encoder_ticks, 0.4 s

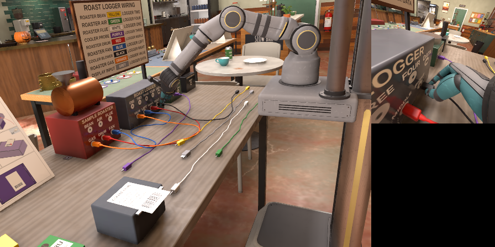R joints -21 63 1 72 114 -53 -10, 631 74 46, 56 -1 -83, -1 -100 0, 2, tips 11 28 104, 13 48 105, 6 37 53. Torso joints 582. Base. Camera -43 1157 448, 43 -82 -37, -90 -43 -8
1809,2770,2058,2863,3345,1440,1935,2,11,28,104,13,48,105,6,37,53,582,0,0,2048

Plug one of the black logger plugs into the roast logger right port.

1815,2795,2064,2814,3352,1430,1910,0,17,54,92,19,22,92,6,37,53,582,0,0,2048
